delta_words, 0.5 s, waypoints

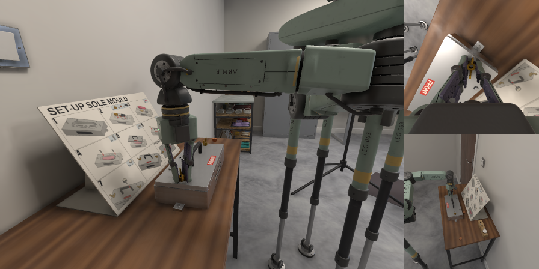R -63 228 410, 0 100 0, -92 0 -39, 15. Base. Camera 1109, -1 29 96, 100 4 0

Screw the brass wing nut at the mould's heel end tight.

R near 1 cw 49 close 15 B500500500
